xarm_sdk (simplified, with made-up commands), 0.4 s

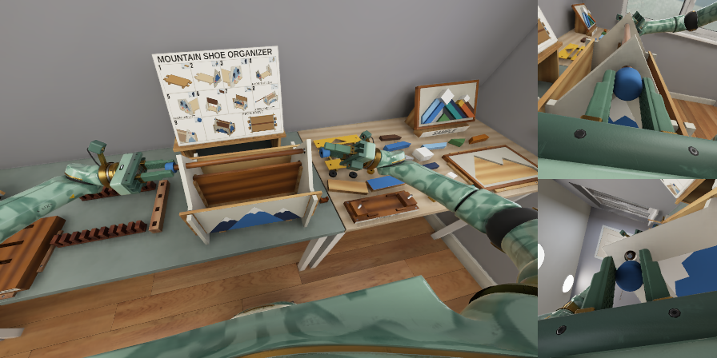R 495 -263 261, 30 94 17, 49 0 -87, 27. L 502 190 262, -2 -100 0, -100 2 0, 28. Base. Camera 127 -14 628, 61 -12 -78, -19 -98 0
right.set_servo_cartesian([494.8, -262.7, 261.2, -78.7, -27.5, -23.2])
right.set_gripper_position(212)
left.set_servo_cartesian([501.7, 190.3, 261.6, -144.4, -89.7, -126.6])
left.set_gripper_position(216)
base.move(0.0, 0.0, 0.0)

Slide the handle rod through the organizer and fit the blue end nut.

right.set_servo_cartesian([495.0, -262.4, 262.0, -78.6, -27.4, -23.3])
right.set_gripper_position(135)
left.set_servo_cartesian([501.5, 176.6, 261.6, -110.1, -89.8, -161.0])
left.set_gripper_position(3)
base.move(-0.1, 0.1, 0.0)
